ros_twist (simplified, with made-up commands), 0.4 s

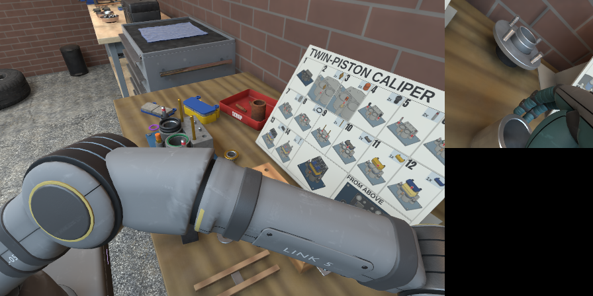R 607 -286 51, 0 0 -100, 89 -46 0, 59, tips 13 4 104, 20 76 105, 5 76 105. Base. Camera 303 -267 457, 32 72 -62, 91 -42 -3

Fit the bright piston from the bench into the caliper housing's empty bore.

twist: {linear: {x: 0.000, y: 0.000, z: 0.000}, angular: {x: 0.00, y: 0.00, z: 0.00}}
gripper: {position: 0.044}
thumb: {thumb_x: 0.000, thumb_y: 0.017, thumb_z: 0.000}
index: {index_x: 0.000, index_y: -0.020, index_z: 0.001}
middle: {middle_x: 0.000, middle_y: -0.016, middle_z: 0.000}
cmd_vel: {linear: {x: 0.000, y: 0.000}, angular: {z: 0.000}}
